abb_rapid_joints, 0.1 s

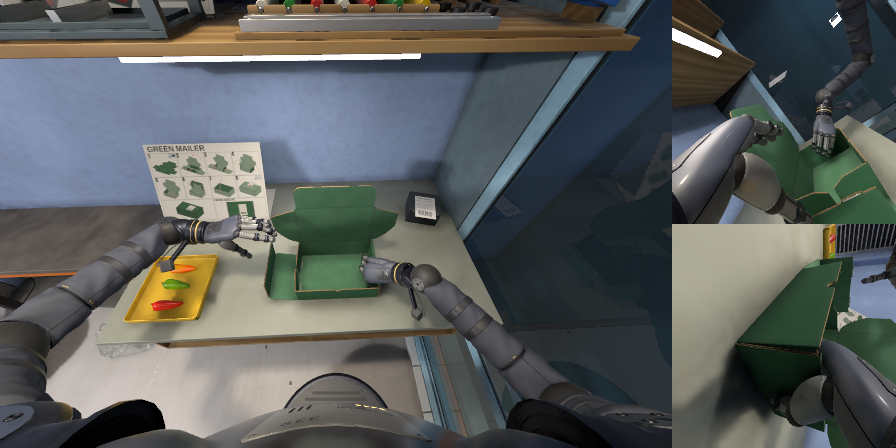R joints 7 33 -35 102 47 -39 -82, 494 -121 33, 68 -1 -73, -5 100 -7, 3, tips 16 36 124, 20 54 125, 5 54 125, -13 52 122, -28 62 109. L joints 32 55 -46 80 147 -70 -101, 477 212 187, 3 -70 -72, -4 72 -70, 96, tips 15 12 123, 21 -106 124, 4 -107 125, -12 -107 122, -28 -104 102. Torso joints 797. Base. Head 0 50. Camera 128 0 704, 64 0 -77, 0 -100 0
T_ROB_R: MoveAbsJ [6.9,32.7,-34.6,102.4,47.3,-39.4,-81.7], vmax, fine, tool0;
T_ROB_R: g_MoveTo 3.4;
T_ROB_R: Set_thumb [15.5,35.5,123.9];
T_ROB_R: Set_index [20.3,53.9,125.1];
T_ROB_R: Set_middle [4.9,53.9,124.5];
T_ROB_R: Set_ring [-13.2,52.5,121.6];
T_ROB_R: Set_little [-27.9,62.4,108.6];
T_ROB_L: MoveAbsJ [31.8,55.1,-46.4,80.0,147.4,-69.8,-100.5], vmax, fine, tool0;
T_ROB_L: g_MoveTo 96.0;
T_ROB_L: Set_thumb [14.8,12.0,123.1];
T_ROB_L: Set_index [21.3,-105.9,124.1];
T_ROB_L: Set_middle [3.7,-106.6,125.1];
T_ROB_L: Set_ring [-12.2,-107.1,121.8];
T_ROB_L: Set_little [-27.8,-104.3,102.3];
Set_torso [796.7];
Set_base [0.0,0.0,0.0];
Set_head [-0.1,50.1];

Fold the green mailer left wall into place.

T_ROB_R: MoveAbsJ [6.6,32.9,-34.6,102.3,47.9,-38.4,-82.3], vmax, fine, tool0;
T_ROB_R: g_MoveTo 0.0;
T_ROB_R: Set_thumb [17.6,70.4,105.9];
T_ROB_R: Set_index [19.4,35.2,116.1];
T_ROB_R: Set_middle [5.0,46.6,120.7];
T_ROB_R: Set_ring [-11.9,45.5,118.2];
T_ROB_R: Set_little [-27.7,62.9,108.5];
T_ROB_L: MoveAbsJ [31.8,55.2,-46.5,80.1,147.2,-69.7,-100.4], vmax, fine, tool0;
T_ROB_L: Set_thumb [14.9,12.1,123.2];
T_ROB_L: Set_index [21.2,-105.9,124.3];
T_ROB_L: Set_middle [3.8,-106.7,125.1];
T_ROB_L: Set_ring [-12.2,-107.3,121.8];
T_ROB_L: Set_little [-27.8,-104.0,102.5];
